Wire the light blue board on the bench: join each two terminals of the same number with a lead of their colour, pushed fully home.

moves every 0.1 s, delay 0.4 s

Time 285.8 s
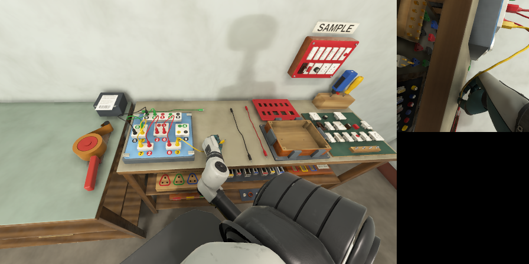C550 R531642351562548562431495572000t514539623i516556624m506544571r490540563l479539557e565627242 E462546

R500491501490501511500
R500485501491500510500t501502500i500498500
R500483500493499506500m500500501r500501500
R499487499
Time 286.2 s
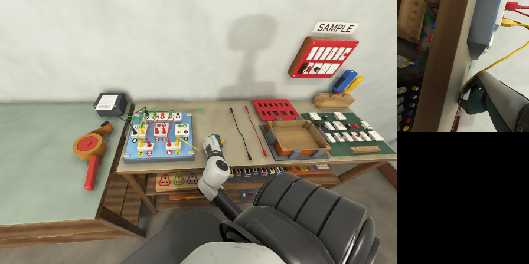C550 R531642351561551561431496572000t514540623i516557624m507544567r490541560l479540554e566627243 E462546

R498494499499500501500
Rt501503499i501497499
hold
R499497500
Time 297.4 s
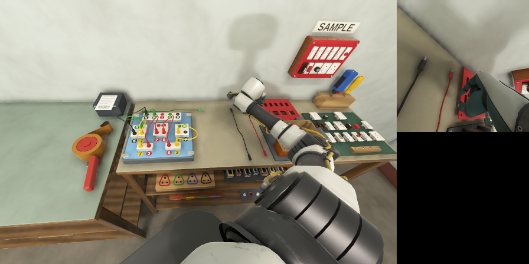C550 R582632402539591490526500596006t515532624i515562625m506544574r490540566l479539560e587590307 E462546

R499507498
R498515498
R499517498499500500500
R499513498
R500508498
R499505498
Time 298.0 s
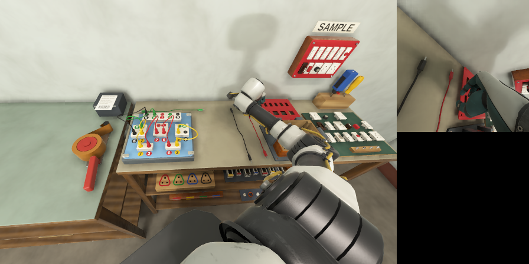C550 R582633402539591490526500596006t515532624i515562625m506544574r490540566l479539560e586591307 E462546

R494501498
R487499498
R483498498i500499500
R482498498
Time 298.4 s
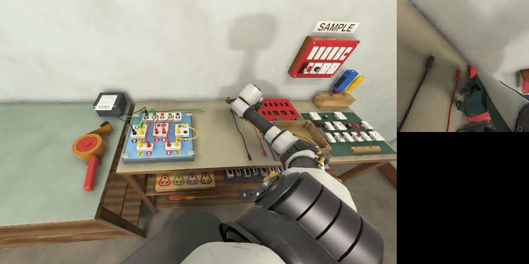C550 R582640401539591489526501596006t515532624i515562625m506544574r490540566l479539560e583596306 E462546

R482498497
R481498497
R481498497
R481498498
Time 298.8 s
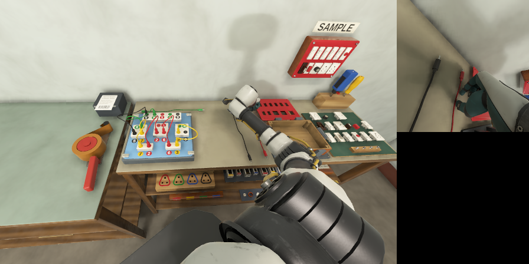C550 R577640401539591489526500596006t515532624i515562625m506544574r490540566l479539560e580600307 E462546

R483499498
R486498498
R493494498
R501490499
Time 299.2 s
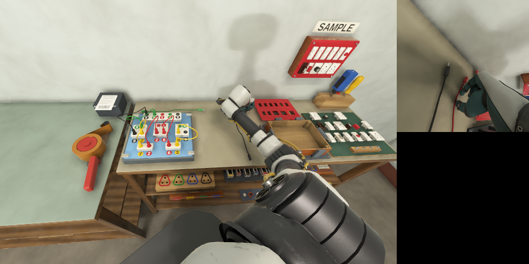C550 R570640401539591489526500596005t515532624i515561625m506544574r490540566l479539560e573605307 E462546

R505482499
R504477498
R502482499
hold
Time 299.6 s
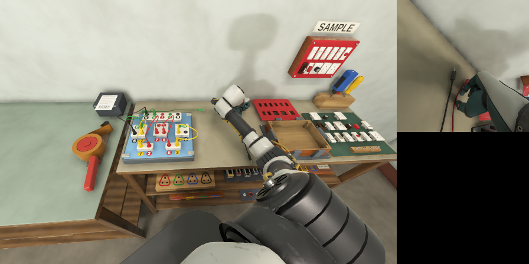C550 R564640400539591489526501596005t515532624i515561625m506544574r490540566l479539560e569608307 E462546

hold
hold
R501497502501495497500
R502496506502490494500
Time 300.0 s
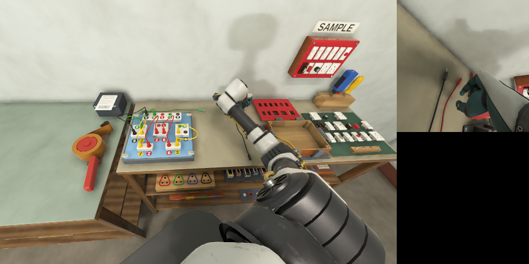C550 R566633400539591489526500596005t515532624i515561625m506544574r490540566l479539560e572604309 E462546

R501496505503485490500
R500498502504481487500
R499499499505478485500
R499499498505477485500
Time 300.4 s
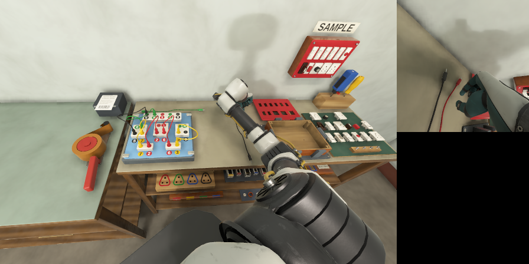C550 R566633401541591490524500597005t515532624i515561625m506544574r490540566l479539560e572604309 E462546

R499499499504478486500
R500500499503478485500
R500500499503478485500
R500500499503479485500
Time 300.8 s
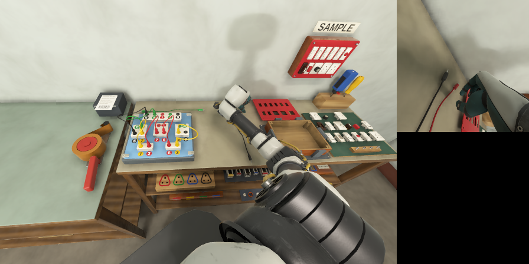C550 R567632403557582508497493600005t515532624i515561625m506544574r490540566l479539560e577605304 E462546

R501500500503479485500
R502501501502480486500
R504502506501486491500
R505504510500493496500
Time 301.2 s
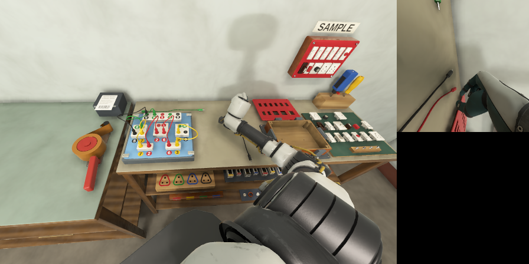C550 R567632404567567532464492593005t515532624i515561625m506544574r490540566l479539560e586601299 E462546

R503502508500497499500
R500500503
hold
hold
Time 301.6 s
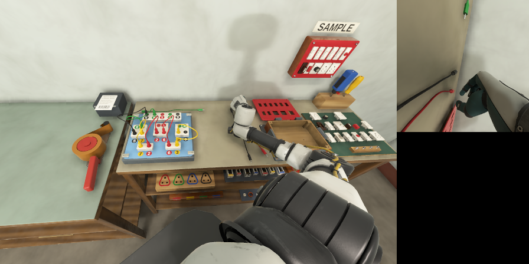C550 R568633406567553552440499580005t515532624i515561625m506544574r490540566l479539560e594594296 E462546

hold
hold
hold
R499488497500503499500
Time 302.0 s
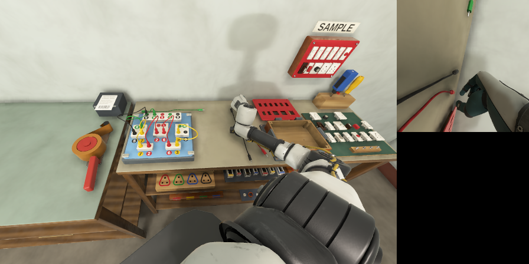C550 R569634409566553553437500578005t515532624i515561625m506544574r490540566l479539560e592595297 E462546

R498478496501507498500
R496468496502514498500
R495463495502521498500
R494458495501526499500
R494458495500527499500
R494458495499525499500
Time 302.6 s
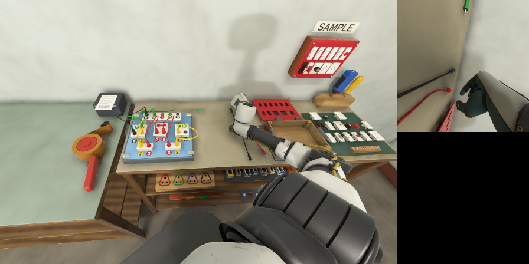C550 R569630408569552551441500581005t515532624i515561625m506544574r490540566l479539560e592594298 E462546

R495460494499521499500
R496466494499514500500
R498474494
R500485496
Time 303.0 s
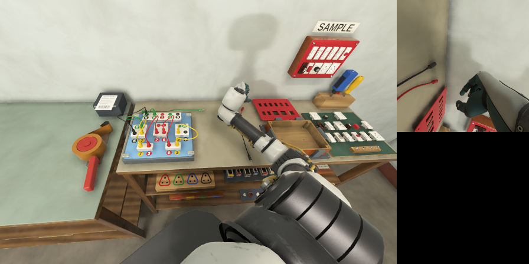C550 R568614406583550526471499596005t515532624i515561625m506544574r490540566l479539560e576605304 E462546

hold
hold
R499498499
hold
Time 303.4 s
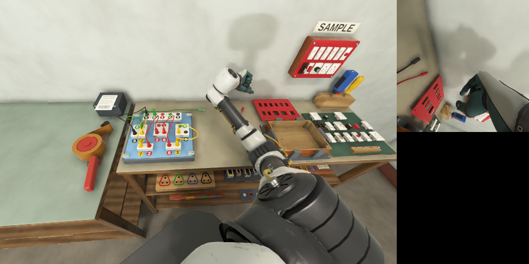C550 R567601403586550507491501600005t515532624i515561625m506544574r490540566l479539560e562606312 E462546

hold
B500502495
B502509481
B503517464
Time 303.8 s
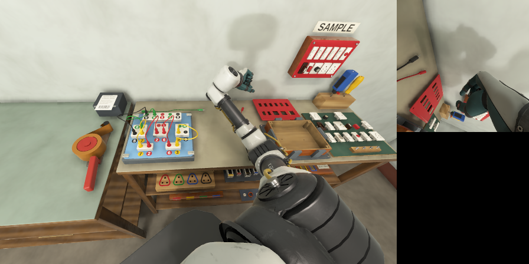C550 R567600403586550507491501600005t515532624i515561625m506544574r490540566l479539560e562606313 E462546

B504522455
B504520459
B503513472
hold
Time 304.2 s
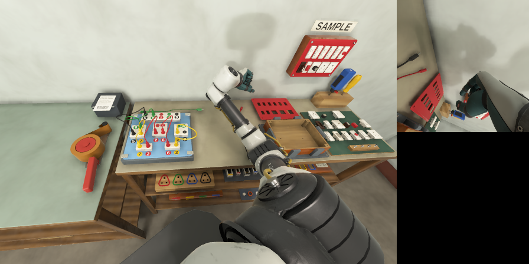C551 R566600402586550507491501600005t515532624i515561625m506544574r490540566l479539560e561606312 E462546

hold
hold
hold
hold
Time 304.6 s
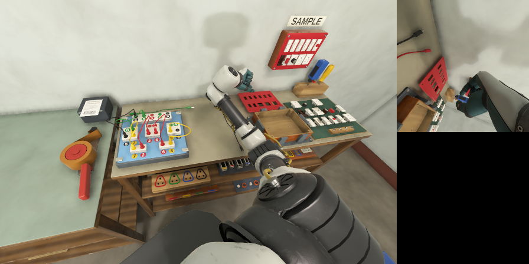C550 R567599403586550508491500600005t515532624i515561625m506544574r490540566l479539560e563606314 E462546

hold
hold
hold
hold
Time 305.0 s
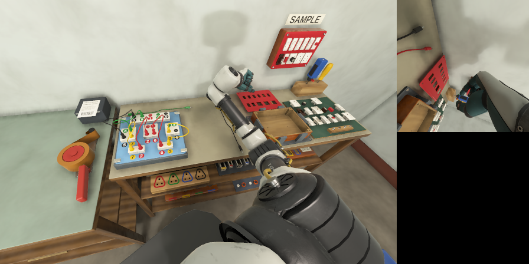C551 R567600403586550507491501600005t515532624i515561625m506544574r490540566l479539560e562606312 E462546

hold
R495503504499497501500
R491508510498493502500
R489512513495487504500
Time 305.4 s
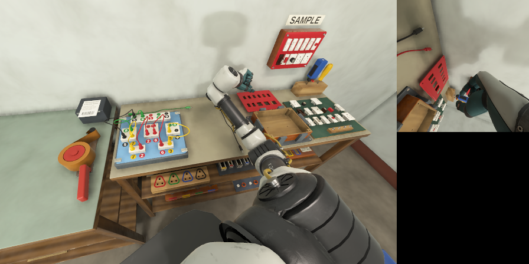C550 R567600403586550507491501600005t515532624i515561625m506544574r490540566l479539560e562606313 E462546

R488514514493481506500
R490513514492478506500
R491512513491477507500
R491511512491476507500
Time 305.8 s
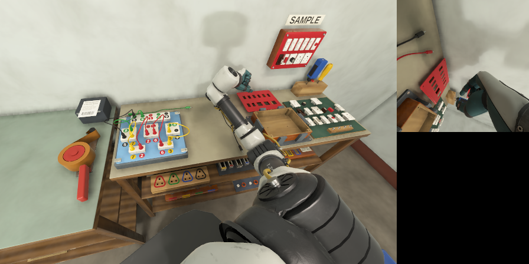C550 R565602405585551510487502599005t515532624i515561625m506544574r490540566l479539560e561606313 E462546

R490511511491476507500
R491512511492476508500
R493512511493476508500
R494514510494476508500
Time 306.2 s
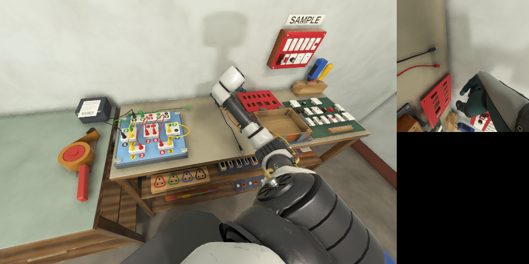C550 R560609412575560527458511590005t515532624i515561625m506544574r490540566l479539560e569603312 E462546

R494515510495476509500
R495517509497477510500
R496518507498478510500
R497521506500481509500
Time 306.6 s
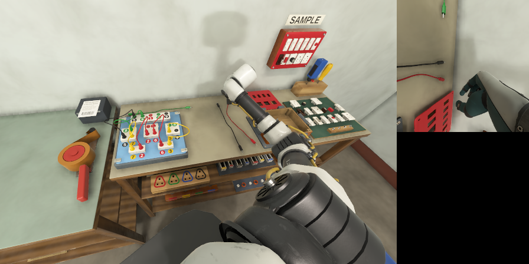C550 R556615418556571542429515569005t515532624i515561625m506544574r490540566l479539560e579594312 E462546

R498521505502485508500
R497521504502491505500
R497517503
R497510500500499501500
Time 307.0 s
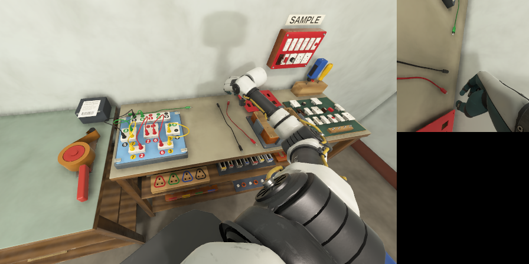C550 R552623422531579552409508541005t515532624i515561625m506544574r490540566l479539560e583588313 E462546

hold
hold
hold
hold
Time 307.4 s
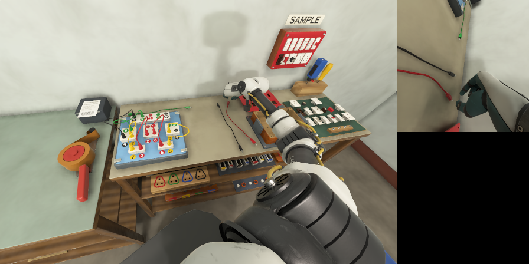C550 R551632425517580557404500527005t515532624i515561625m506544574r490540566l479539560e580590314 E462546

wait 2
R499502496507501499500
R499506492514501497500
R498509489517501497500
R498508490518501497500
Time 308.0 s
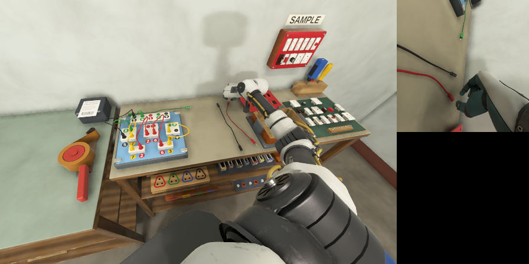C550 R551633425516580557404500527005t515532624i515561625m506544574r490540566l479539560e579591314 E462546

R497508491518500497500
R497509491516500497500t500501500
R497509493511500498500t500504499i500496499m500500499r500500499l500500499
R498509496t500504500i500496500m500499500r500500501l500501500
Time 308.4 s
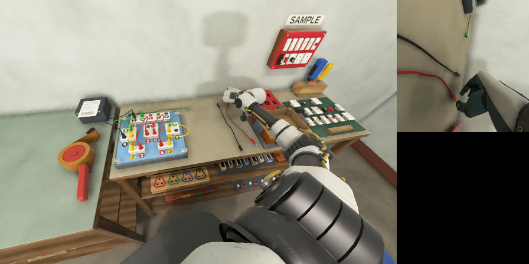C550 R550636423520568571404498529005t515532624i515561625m506544574r490540566l479539560e585592308 E462546

R499506498t500502500i500498500m500500499r500500499
R500503499t500503499i500497499m500500497r500500498l500501498
R501500502t500499500i500499500m500500501r499500500l500499500
R502499504t501502499i500497499m500500499r500500499l500500499
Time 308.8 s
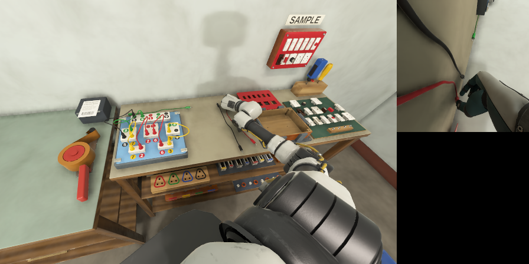C550 R550640421522553582404496528002t515534624i516559625m506544574r490540566l479539559e586599301 E462546

Ri500498500m500500498r500501498l500500499
Rt501502500r500500497l501500498
Rm500500497r500500497l501500498
Rt501502500i501498499m500500497r500501498l500501498
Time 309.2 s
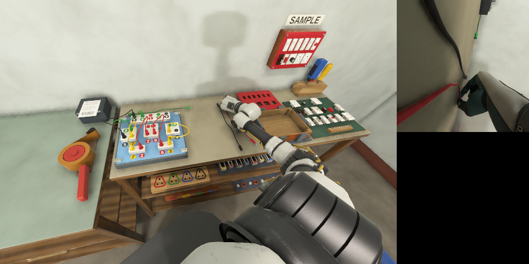C550 R550642423522552583404496528000t514536623i516556625m506543573r490540565l479539559e584601301 E462546

Rt501503500i501497499r500501498l500501498
R500499499499500500500m500500498r500501498
R500499499498500500500i500497499
R500497499494500501500t501503499l500500499
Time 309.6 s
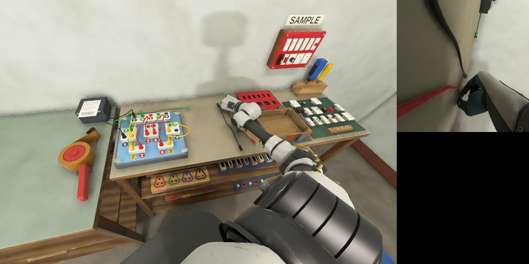C550 R550642423522552583404495528000t515537623i516555625m506544570r490540562l479539556e584601302 E462546

R500493500488500503500
R500487500486500504500t501502499
R499481499489500504500
R499483498493500502500
